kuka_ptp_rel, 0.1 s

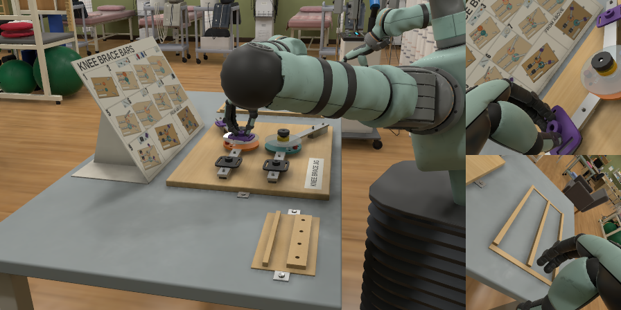R joints 84 121 -63 136 103 -55 52, 450 -338 117, 0 0 -100, 98 17 0, 50, tips 13 8 104, 20 70 105, 5 70 105. L joints 97 90 -67 142 97 -101 122, 470 237 102, 2 1 -100, -98 -21 -2, 11, tips 13 -26 105, 20 -51 105, 5 -48 106. Torso joints 118. Base. Camera -96 1025 432, 56 -74 -37, -80 -60 -1

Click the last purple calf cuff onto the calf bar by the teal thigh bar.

R: GRIP(49.7)
L: PTP_REL {A1 2.23, A2 -4.83, A3 -1.12, A4 0.14, A5 1.73, A6 -3.31, A7 4.65}
L: GRIP(0.0)
